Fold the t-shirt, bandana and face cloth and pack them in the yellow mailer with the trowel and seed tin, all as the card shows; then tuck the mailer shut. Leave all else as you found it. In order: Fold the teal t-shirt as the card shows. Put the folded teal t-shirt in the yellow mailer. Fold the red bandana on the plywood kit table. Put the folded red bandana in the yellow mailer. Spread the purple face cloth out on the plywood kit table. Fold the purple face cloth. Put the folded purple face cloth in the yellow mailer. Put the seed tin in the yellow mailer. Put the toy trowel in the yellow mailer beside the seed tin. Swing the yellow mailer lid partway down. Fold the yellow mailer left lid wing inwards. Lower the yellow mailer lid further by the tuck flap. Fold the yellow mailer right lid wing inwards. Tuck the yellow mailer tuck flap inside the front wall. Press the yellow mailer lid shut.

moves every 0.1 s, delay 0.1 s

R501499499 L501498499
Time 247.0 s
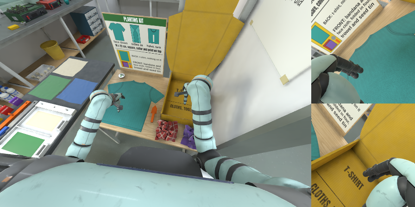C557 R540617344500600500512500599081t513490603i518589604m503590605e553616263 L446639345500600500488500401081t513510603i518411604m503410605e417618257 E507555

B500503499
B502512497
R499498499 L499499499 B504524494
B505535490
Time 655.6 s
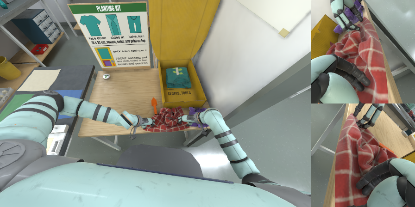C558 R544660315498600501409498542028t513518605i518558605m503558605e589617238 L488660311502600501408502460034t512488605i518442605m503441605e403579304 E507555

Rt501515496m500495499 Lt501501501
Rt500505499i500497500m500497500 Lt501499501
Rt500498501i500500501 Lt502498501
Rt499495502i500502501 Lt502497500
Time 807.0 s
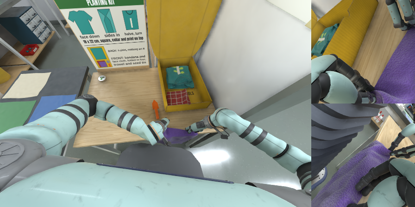C559 R552653296500600500400500496022t513521605i518555605m503556605e618592245 L511647301500600500451500413000t512469605i518457606m504458605e429592306 E507555

R497500500t500505500i500494500m500496501
R497501500t500506500i500493500m500496501
R498501500t500506500i500493500m500495500
R498501501t500506500i500493500m500494500
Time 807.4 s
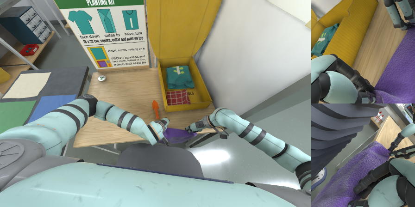C559 R551653296500600500400500496011t513526605i518549606m503551606e618593245 L511647301500600500451500413000t512469605i518457606m504458605e429592306 E507555

R498501501t500506500i500492499m500494500
R498500500t500506500i500492498m500494500
R498500500t499507499m500494499
Rt500503499m500494500
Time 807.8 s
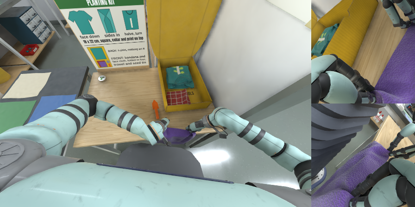C559 R550653297500600500400500496001t513530606i518542605m503544606e618593246 L511647301500600500451500413000t512469605i518457606m504458605e429592306 E507555

R498501500t500507498m500499499
Rt501511497i499493498m500499499
R499500499t501515495i498491496m500498498
R499500499t501515495
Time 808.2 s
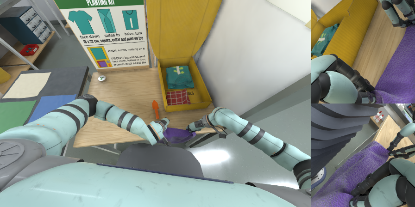C559 R550653297500600500400500496000t513531605i519542605m503541605e618593246 L511647301500600500451500413000t512469605i518457606m504458605e429592306 E507555

hold
R499501499
hold
hold
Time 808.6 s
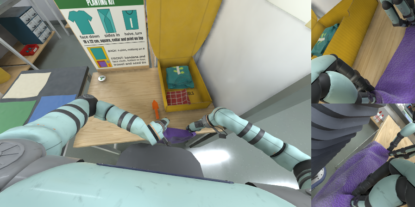C559 R550653297500600500400500496000t512532605i517543606m503539604e617593246 L511647301500600500451500413000t512469605i518457606m504458605e429592306 E507555

hold
hold
hold
hold
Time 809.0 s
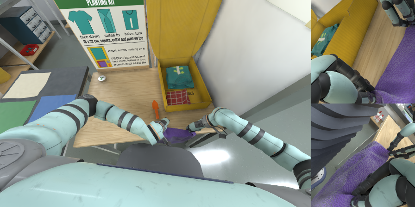C559 R550653297500600500400500496000t512532605i517543606m503539604e617593246 L511647301500600500451500413000t512469605i518457606m504458605e429592306 E507555

hold
hold
Re497504498
Re489516489
Re479527481
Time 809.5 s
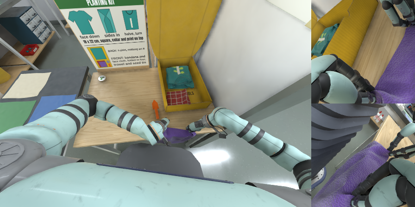C559 R550653297500600500400500496000t512532605i517543606m503539604e617594245 L511647301500600500451500413000t512469605i518457606m504458605e429592306 E507555

R498501499e473531479
Re468531480
Re465530482
Re468523486
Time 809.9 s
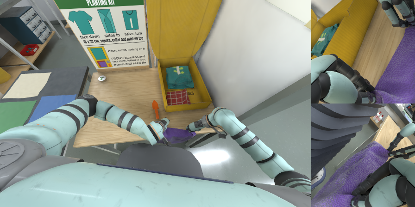C559 R550653297500600500400500496000t512532605i517543606m503539604e607606237 L511647301500600500451500413000t512469605i518457606m504458605e429592306 E507555

R500501499
hold
Ri500489496
hold
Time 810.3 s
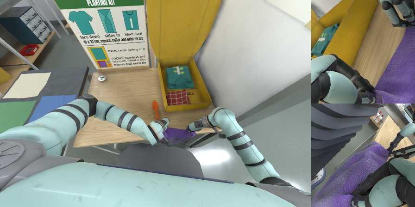C559 R550653297500600500400500496000t511532605i517543606m503539604e599611234 L511647301500600500451500413000t512469605i518457606m504458605e430592306 E507555

hold
R499499500 L498498498
R498497501 L497498498
R497495502500501500500 L497499498
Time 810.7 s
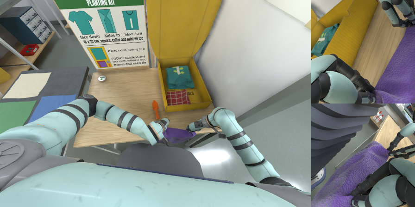C559 R550653297500600500400500496000t512533605i518542605m503539604e599611234 L511647301500600500451500413000t512469605i518457606m504458605e429592306 E507555

R496493502 L496499497
R496493501500501500500 L495499496
R495493501500501500500e497502502 L494499496
R494494501500502500500 L493498496
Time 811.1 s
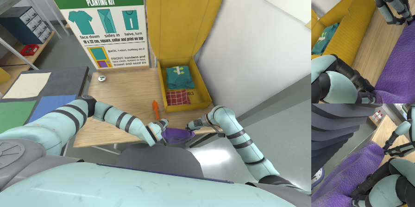C559 R548651298500600500400500497000t511534605i518541605m503540604e599611235 L509647300500600500451500413000t512469605i518457606m504458605e428592305 E507555

R493495502 L491498496
R490496502500502500500 L490499496
R488497501500503500500 L488499496
R486498500500504500500 L485499496e488495500
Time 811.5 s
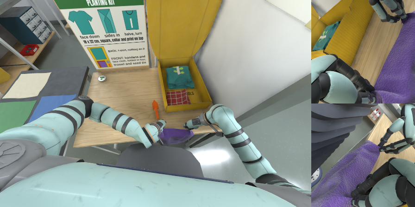C559 R545649299500600500400500500000t511534605i518541605m503540604e597612236 L506647299500600500450500413000t512469605i518457606m504458605e424592304 E507555

R484498500501504500500 L483499495e486494500
R481497499501504500500 L480498495e482494498
R478498499500504500500 L478498494e480494497
R475498500500504500500 L476499494500501500500
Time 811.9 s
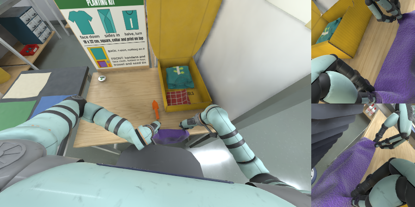C559 R538649299500600500400500506000t511534605i518541605m503540604e593614236 L498647297500600500451500413000t512469605i518457606m504458605e418590304 E507555

R474498499500504500500 L475499495
R473498498500505500500e480508501 L473499495
R471498498500505500500e477508501 L472499495
R471498498500505500500e478507502 L472499494
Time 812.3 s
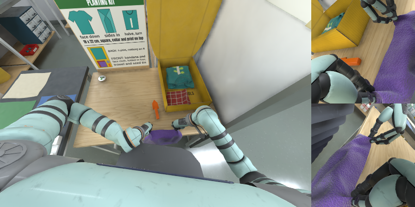C559 R527648299500600500401500513000t511534605i518540605m503540604e586617238 L487647295500600500450500414000t512469605i518457606m504458605e407586301 E507555

R472498499501505500500e479506502 L473499495
R473499498501504500500e479505501 L474499496500501500500
R474499498500504500500 L474499497
R474498498500505501500e487502505 L475499497e480481492
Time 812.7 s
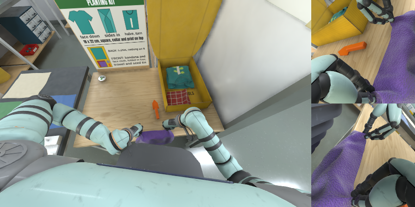C559 R514648299501600500402501520000t511534605i518540605m503540604e577620238 L475647293501600500449500414000t512469605i518457606m504458605e396579298 E507555

R474498498500504501500e493500510 L475499496500501501500e481481492
R475499498500503500500e495499513 L474499497e480480490
R475499498500504500500e495499513 L474499497e481480488
R475499498501504500500e494498513 L475499497e482480487
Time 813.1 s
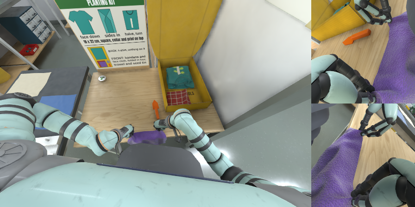C559 R503648299501600499403501526000t511534605i518540605m503540604e572621242 L463647292500600500448500415000t512469605i518457606m504458605e387571293 E507555

R475499497501504501500e494498514 L476500497500501500500e484480487
R477499497500504501500e494498514 L477500497e486481488
R480499498500503500500e494498515 L479499498
R481499499500503500500e495496515 L481499499
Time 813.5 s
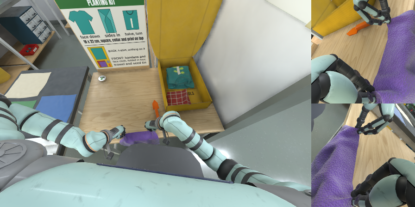C559 R492648298501600500405501532000t511534605i518540605m503540604e570620249 L452647291500600500447500415000t512469605i518457606m504458605e380562288 E507555

R483499499500504501500e495496514 L483500498500501500500
R487499500500503501500e496497511 L486500498
R489499501500503501500e495498510 L489499499
R490499502500503500500e495497509 L491499501
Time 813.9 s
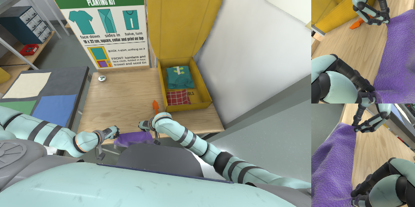C559 R484649298501600500407501537000t511534605i518540605m503540604e567618255 L444648291501600500446500416000t512469605i518457606m504458605e376556283 E507555

R491499504e494497510 L491500503
R493500506500502500500e494497508 L492500506
R494499508 L493500508
R494499509501502501500 L494499509
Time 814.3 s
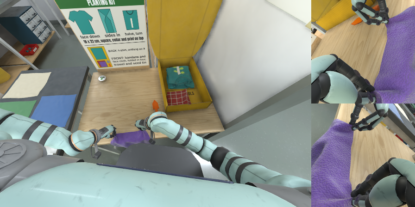C559 R479649300501600499408501540000t511534605i518540605m503540604e565617259 L440648292500600500446500416000t512469605i518457606m504458605e374553281 E507555

R494500509 L495499509
R495500509500501500500 L496500509
R496500509500502500500 L496500509
R497500509 L497500508
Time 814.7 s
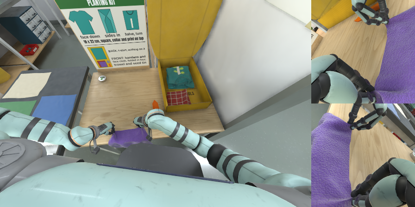C559 R476650305500600500409501542000t511534605i518540605m503540604e561616262 L437649297500600500446500416000t512469605i518457606m504458605e374551281 E507555

R498499508 L498499507
R499499506500501500500 L499499506
R499499505 L499499505
R500499503
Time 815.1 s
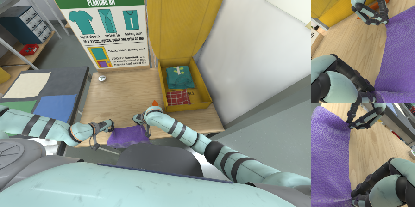C559 R475650308500600500410501544000t511534605i518540605m503540604e560615264 L436649300500600500447500416000t512469605i518457606m504458605e374550281 E507555

hold
hold
L501499499
hold
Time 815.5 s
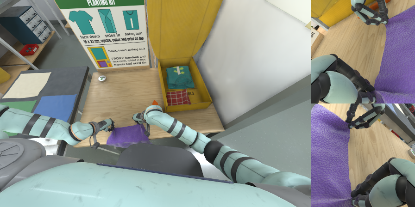C559 R475650310500600500410501544000t511534605i518540605m503540604e559615264 L435649301500600500447500416000t512469605i518457606m504458605e374549281 E507555

R502499499
hold
hold
hold
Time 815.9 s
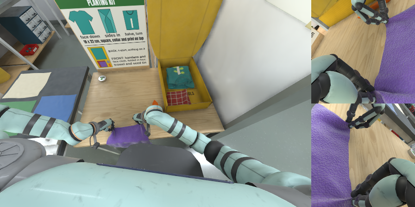C559 R475650309500600500410501544000t511534605i518540605m503540604e559615264 L435649301500600500447500415000t512469605i518457606m504458605e374550281 E507555

hold
hold
hold
R501498503500501500500 L501498503
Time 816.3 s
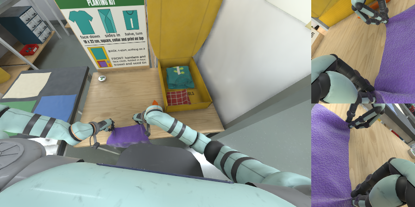C559 R475650309500600500410501544000t511534605i518540605m503540604e559615264 L435649301500600500447500416000t512469605i518457606m504458605e374550281 E507555

R500499506 L500498506
R500499509500502500500 L500499509
R500499511 L499499511
R500499512501502500500 L499499513
